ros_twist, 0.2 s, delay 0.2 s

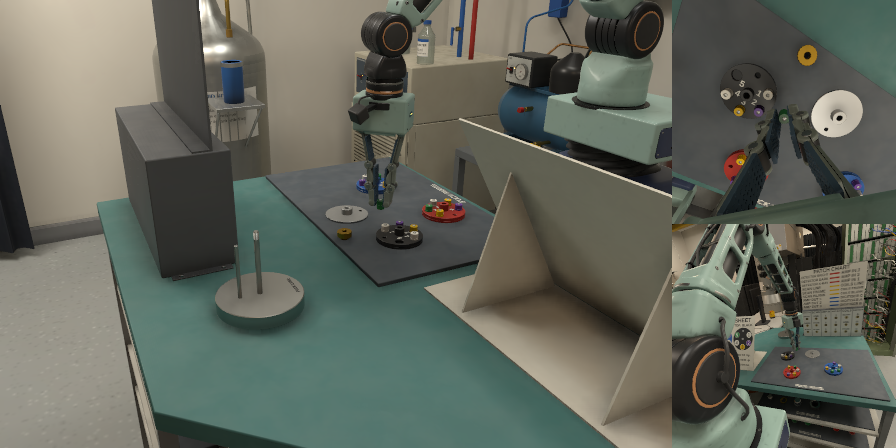R 563 -22 78, 0 -1 -100, 70 -72 1, 13. Base. Camera 1083 847 470, -40 -82 -41, -90 44 0

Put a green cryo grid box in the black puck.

twist: {linear: {x: 0.009, y: 0.125, z: -0.032}, angular: {x: 0.01, y: -0.01, z: -0.34}}
gripper: {position: 0.008}
cmd_vel: {linear: {x: 0.000, y: 0.000}, angular: {z: 0.00}}
